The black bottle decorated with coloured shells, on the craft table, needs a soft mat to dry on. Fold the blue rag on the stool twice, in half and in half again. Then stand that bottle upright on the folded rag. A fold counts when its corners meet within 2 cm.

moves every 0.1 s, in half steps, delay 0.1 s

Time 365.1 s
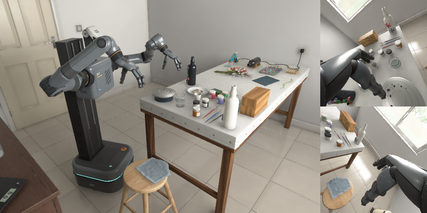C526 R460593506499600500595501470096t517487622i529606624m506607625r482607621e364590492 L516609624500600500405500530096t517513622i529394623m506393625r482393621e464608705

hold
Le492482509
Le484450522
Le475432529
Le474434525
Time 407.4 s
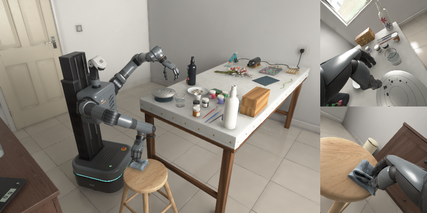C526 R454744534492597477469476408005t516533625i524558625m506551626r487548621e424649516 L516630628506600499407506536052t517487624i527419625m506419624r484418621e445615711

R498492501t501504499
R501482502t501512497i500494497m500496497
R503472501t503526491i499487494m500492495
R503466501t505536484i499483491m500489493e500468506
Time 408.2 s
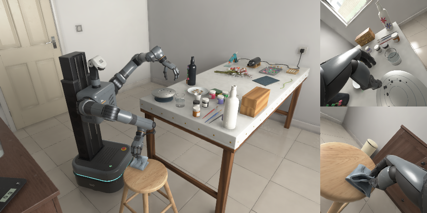C526 R455737536492597477469476408000t516537624i524553625m506550626r487548621e424642518 L516630628506600499407506536052t517487624i527419625m506419624r484418621e445615711

Rt506537481m500486492
R501504502
hold
R500500500
R500500500
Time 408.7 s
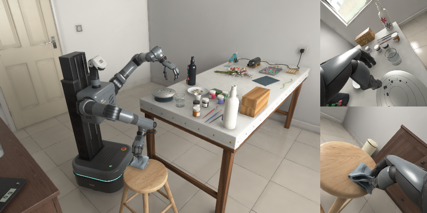C526 R456738538492597477469476408000t516537624i524553625m506550626r487548621e426643520 L516630628506600499407506536052t517487624i527419625m506419624r484418621e445615711

R501506497
R501514496
R500520494
R501518496t505536482m500487492
R502510499t503524490i499490495m500496496r499507501
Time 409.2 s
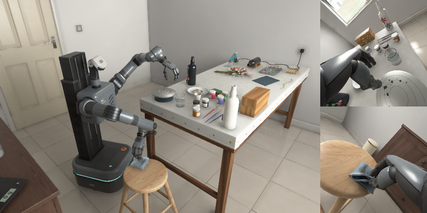C526 R456741537492597477469476408000t516537624i524553625m506550626r487548621e426645520 L516630628506600499407506536052t517487624i527419625m506419624r484418621e445615711

R501504504t501499498i501509500m500513499r498521502
R502500506t500480500i502520500m500523499r497529501
R502500508t500476501i502519500r498519499
R502500508t500478501i502519500m500516499
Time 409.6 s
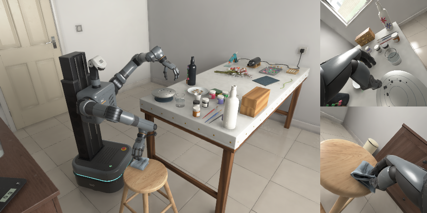C526 R456742538492597477469476408002t517538623i524557625m506556625r486559623e427646520 L516630628506600499407506536052t517487624i527419625m506419624r484418621e445615711

R502500506t500491500i501509500m500508500r500505498
R502498506t500498500i500503500
R502498508t500501500
R505492509r500501500
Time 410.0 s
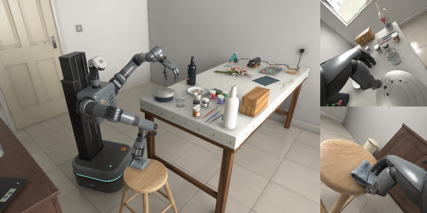C526 R457742539492597477469476408045t517515624i526578625m506577625r485576621e427646521 L516630628506600499407506536052t517487624i527419625m506419624r484418621e445615711

R505482511
R502462508e497470503
R499444498502498499500e490448503
R492438473508490498500e463432476
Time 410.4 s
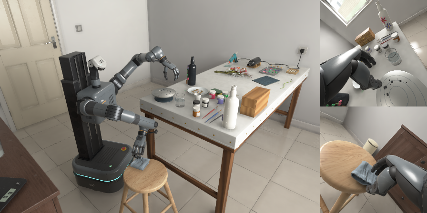C526 R457738541492597477469476408044t517516624i526577625m506577625r485577621e428644522 L516630628506600499407506536052t517487624i527419625m506419624r484418621e445615711

R485442444514482498500
R479454425518478498500
R477466419520476498500e387468420
R478474421520476496500
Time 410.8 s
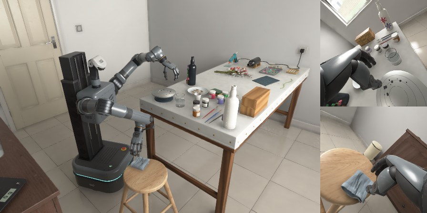C526 R455726531496599486479485403044t517516624i526577625m506577625r485577621e414630512 L516630628506600499407506536052t517487624i527419625m506419624r484418621e445615711

R480476429518478497500
R484482448511484496500
R490490468506490498500
R495496485
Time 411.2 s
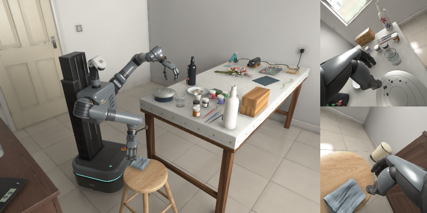C526 R451721517500600499495499400044t517516624i526577625m506577625r485577621e391627500 L515630628506600499407506536052t517487624i527419625m506419624r484418621e445615710

R499498496500498500500
hold
hold
hold
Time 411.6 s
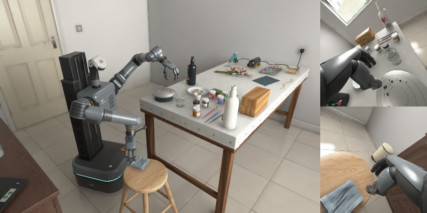C526 R450721515500600500497500400044t517516624i526577625m506577625r485577621e388627499 L516630628506600499407506536052t517487624i527419625m506419624r484418621e445615711

R500494500e500492500 L500494500e500492500
R500482500e500482500 L500482500e500482500
R500468500e500468500 L499468498e500468500
R500458500e498460501 L500458500e500460500
R500450500e494456500 L500448500e501456497
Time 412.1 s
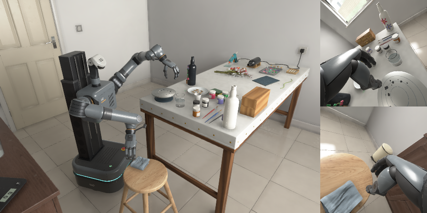C526 R450717516500600500497500400044t517516624i526577625m506577625r485577621e388624499 L516626628506600499407506536052t517487624i527419625m506419624r484418621e445611710

R500450500e494458500 L500450500e501458497
R500458500e498460501 L498458501e500460500
R500462500e500460500 L500462500e501462502
R500460500e500460500 L500460500e500460500
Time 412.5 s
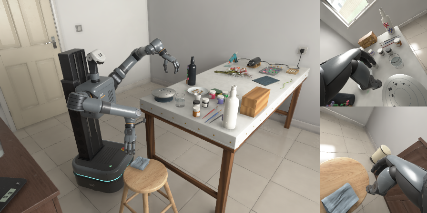C526 R450707516500600500497500400044t517516624i526577625m506577625r485577621e387614499 L516616628506600499407506536052t517487624i527419625m506419624r484418621e445602710

R500462500e500460500 L500462500e500460500
R500462500e500460500 L500462500e500462500
R500462500e500462500 L500464500e501462502
R500460500e500460500 L500462500e501460502
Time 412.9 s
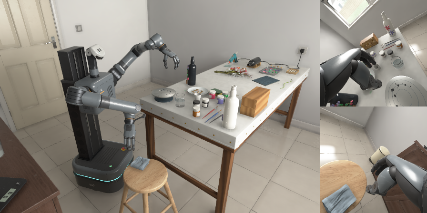C526 R450698515500600500497500400044t517516624i526577625m506577625r485577621e387606499 L516607628506600499407506536052t517487624i527419625m506419624r484418621e445594710

R500458500e500458500 L500458500e500458500
R500458500e500458500 L500456500e500458500
R500458500e500458500 L498458501e500458500
R500460500e500458500 L500460500e500458500
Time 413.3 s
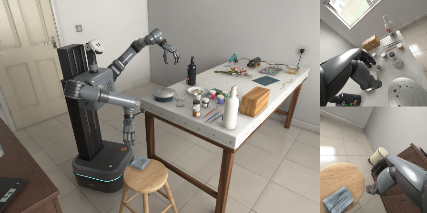C526 R450689516500600500497500400044t517516624i526577625m506577625r485577621e387597499 L516598628506600499407506536052t517487624i527419625m506419624r484418621e445585710

R500462500e500460500 L500462500e499460503
R500470500e504462501 L500470500e499462504
R500484500e506474500 L500484500e499474504
L500496500
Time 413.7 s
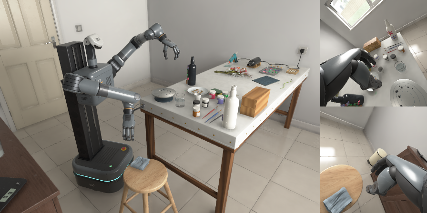C526 R450682515500600500497500400044t517516624i526577625m506577625r485577621e388588499 L516591628506600499407506536052t517487624i527419625m506419624r484418621e445576710

hold
R500498500
hold
hold
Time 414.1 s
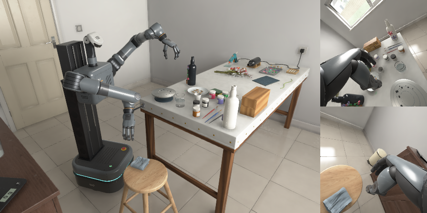C526 R450681515500600500497500400044t517516624i526577625m506577625r485577621e388587499 L516590628506600499407506536052t517487624i527419625m506419624r484418621e445575711

R496498495500496500500t500496500i500505500m500505500r500505500 L505500511500498500500
R492500488500492500500 L514502525500494500500
R485500478500486500500t500496500m500504500 L527504546499490498500
R480498469500478500500r500501500 L537504566499486498500
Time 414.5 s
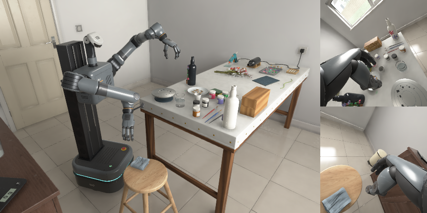C526 R450681514500600500500500400050t517514624i527580625m506580625r484581621e386587498 L517590631506600499406506534052t517487624i527419625m506419624r484418621e444576711

R476498463500474500500 L546508580499482498500
R475500462500474500500 L551508589499480498500
R477500461500474500500 L553510590499480498500
R477500461498474501500 L553510590499478498500
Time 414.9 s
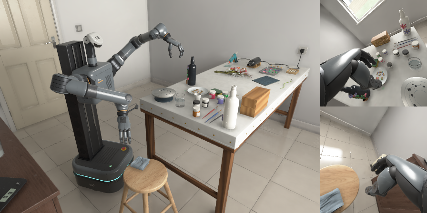C526 R445681507500600500518500402053t517512624i527582625m506582625r484582621e372589496 L526592647508600500403507523052t517487624i527419625m506419624r484418621e442579716

R475498462498474501500 L553510590499478498500e491508511
R475498462500474500500 L553508590499480496500e492506509
R475500462500474500500 L553506590501480496500e498508507
R475500462500474500500 L551510591501480497500e503508503
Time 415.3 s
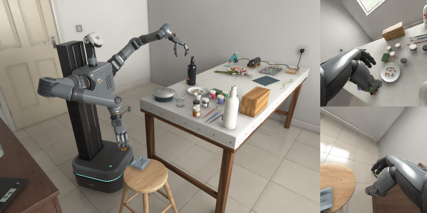C526 R440681499500600500537500407053t517512624i527582625m506582625r484582621e354594496 L538594667509600500401509507052t517487624i527419625m506419624r484418621e441582719

R475500462501474502500 L553510588499480498500e506506498
R475500460501474502500 L553510588499478496500e509506495
R475500462500474500500e442516522 L553508588501478496500e514504491
R476500463500474500500 L553508588501480497500e517500486
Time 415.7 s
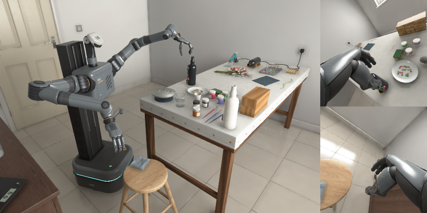C526 R435681491500600500554501416053t517512624i527582625m506582625r484582621e339599499 L549596686510599501401510492052t517487624i527419625m506419624r484418621e442583718

R476500463500474500500 L549510583499482498500
R479500465500476500500 L544508574499484496500
R483500472500482500500 L531506553499488498500
R490500482500488500500 L518502532501492497500
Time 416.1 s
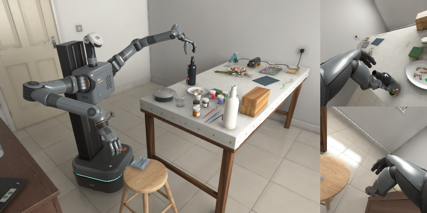C526 R431681483500600501569501428053t517512624i527582625m506582625r484582621e330601504 L560598704511599502403512478052t517487624i527419625m506419624r484418621e446583715

R495500491 L510500513
hold
hold
hold
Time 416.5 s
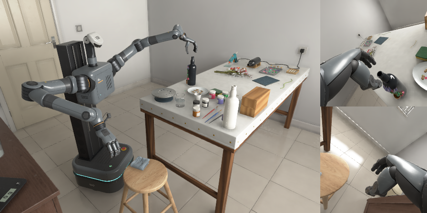C526 R429681480500600501573501432053t517512624i527582625m506582625r484582621e328602505 L563599709512599503404512475052t517487624i527419625m506419624r484418621e448584714

L508508500
L516520499
L516538499501500502500
L508552500
L503558501
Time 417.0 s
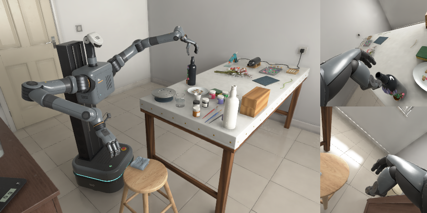C526 R429681480500600501573501432053t517512624i527582625m506582625r484582621e328602505 L565603709512599503404512475052t517487624i527419625m506419624r484418621e450585713

L501556502
L500548500
L500534500
L500518500
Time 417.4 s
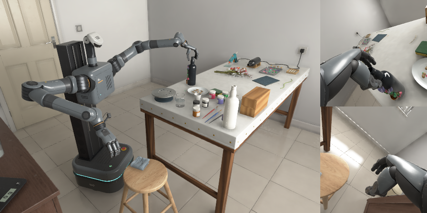C526 R429681481500600501573501432053t517512624i527582625m506582625r484582621e328602505 L565613709512599503404512475052t517487624i527419625m506419624r484418621e448588716

hold
hold
hold
Lt500494500i500505500m500505500r500505500
hold
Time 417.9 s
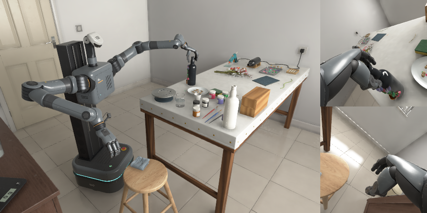C526 R429681480500600501573501432053t517512624i527582625m506582625r484582621e328602505 L566617709512599503404512475052t517487624i527419625m506419624r484418621e448589716

hold
Lt500496500i500505500m500505500r500505500
Lt500496500i500505500m500505500r500505500
Lt500496500
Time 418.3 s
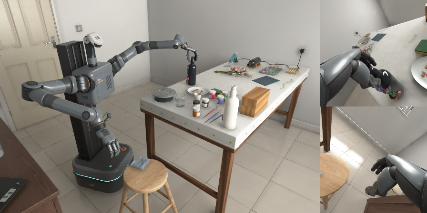C526 R429681480500600501573501432053t517512624i527582625m506582625r484582621e328602505 L566617709512599503404512475039t517481624i526425625m506425624r485424621e448589716

Lt500496500i500504500m500504500r500504500
Lt500496500i500504500m500504500r500504500
Lt500495500i500504500m500504500r500504500
Lt500495500i500504500m500504500r500504500
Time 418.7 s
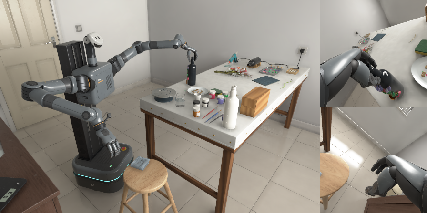C526 R429681480500600501573501432053t517512624i527582625m506582625r484582621e328602505 L566617709512599503404512475030t517477624i526430625m506430624r485430621e448589716

Lt500495500i500504500m500499500r500504500
Lt500495500i500504500m500499500r500504500
Lt500500499i500504500r500504500
Li500502500r500504500
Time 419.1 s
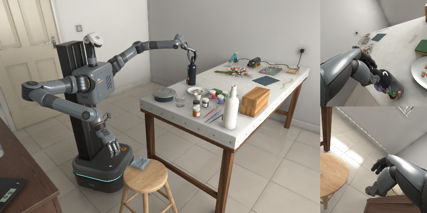C526 R429681480500600501573501432053t517512624i527582625m506582625r484582621e328602505 L565617709512599503404512475024t517473624i525434625m506430625r486434621e448589716

Lt501491497i500504499m500503499
Lt502482496i499507498m500505499
Lt501485497i500506498m500504499
Lt501486497i499507498m500504499
Lt501486496i499508497m500506498
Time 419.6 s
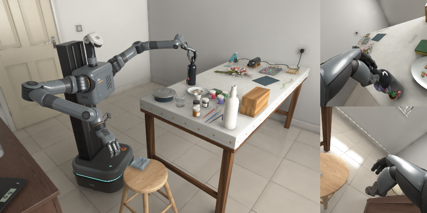C526 R429681480500600501573501432053t517512624i527582625m506582625r484582621e328602505 L565617709512599503404512475020t517470623i525435625m506430625r486438621e448589716

Lt501485496i499509497
Lm500507498
hold
Lt502484495
L500496500t502483495i499509498
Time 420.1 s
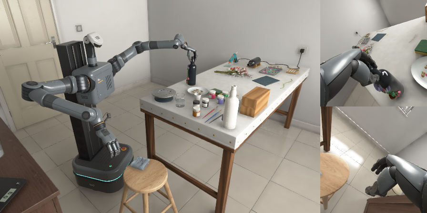C526 R429681480500600501573501432053t517512624i527582625m506582625r484582621e328602505 L565617709512599503404512475020t517470623i525436624m506430625r486438621e448589716

L500486500
L499470498i499510497
L496450495499502498500t502481493i499511496m500509497
L493430490499504498500t502480493e503478484
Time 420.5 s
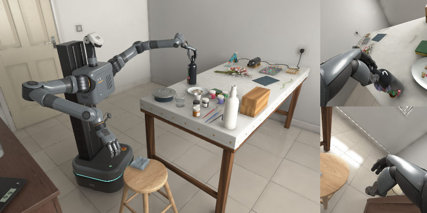C526 R430681481500600501573501432053t517512624i527582625m506582625r484582621e328602505 L566613709511599503404512475019t517469623i525436624m506430625r486438621e448588716

L489412485500506500500t503479493i499511496m500510497r500501500e506472477
L481404472500508500500e504472480
L472408456500510500500e497472484
L461424441502514499500
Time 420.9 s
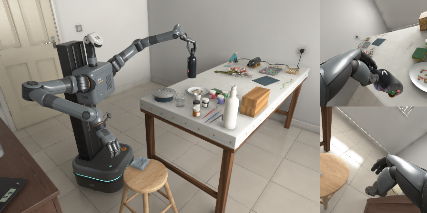C526 R429681481500600501573501432053t517512624i527582625m506582625r484582621e328601505 L563596704512599502403512480019t516469623i525437624m506430625r486438621e449583712

L449448424502518499500
L444474415500520500500
L441490412499520503500
L440498410499518503500
